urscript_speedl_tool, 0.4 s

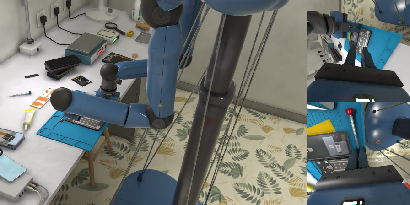R -82 967 1192, 0 100 0, 97 0 -23, 9. L -161 848 1059, 21 71 67, -21 71 -68, 22. Base. Camera 989, 8 59 80, 99 -13 0

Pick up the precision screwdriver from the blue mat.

speedl(in_tool([0.009, 0.006, 0.006, 0.00, 0.00, -0.10]), a=5) # right
rq_move(229) # right
speedl(in_tool([0.000, 0.000, 0.000, 0.00, 0.00, 0.00]), a=5) # left
rq_move(196) # left
set_base([0.000, 0.000, 0.000])
